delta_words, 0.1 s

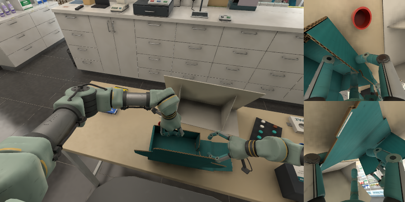R 277 631 322, -58 71 40, -80 -59 -9, 68, tips 0 -43 143, 36 21 143, -35 21 143. L 100 608 382, 21 98 4, 18 -8 98, 0, tips 0 10 132, 5 -4 132, -6 -4 132. Base. Camera 669, 0 72 70, 100 0 0

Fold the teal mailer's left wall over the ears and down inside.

R left 2 near 1 tipaway 0 close 1t500503500i500500500m500500500 L right 2 near 1 tipaway 0 open 6t500486488i482512481m517511482 B500500500
